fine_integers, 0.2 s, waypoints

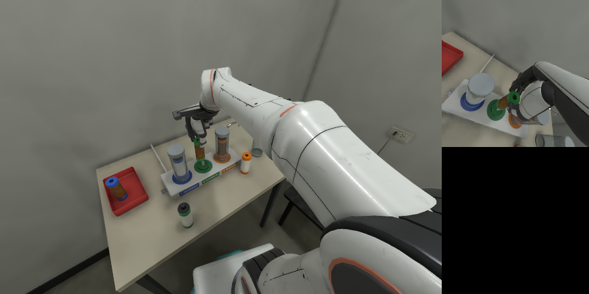R 537 76 186, 0 0 -100, 97 23 0, 30, tips 21 40 176, 34 91 178, 9 92 177, -14 58 84, -30 58 76. Camera 20 133 609, 72 -21 -67, -28 -96 0
53742,7604,18590,-19504,-24618,59,2961,2075,4028,17619,3444,9075,17811,914,9162,17750,-1378,5775,8373,-3033,5785,7572

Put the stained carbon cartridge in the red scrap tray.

56999,11006,19571,-19299,-24747,69,1508,2560,7673,16274,3079,7041,17117,809,7448,17008,-1402,5868,8033,-3029,5873,7323
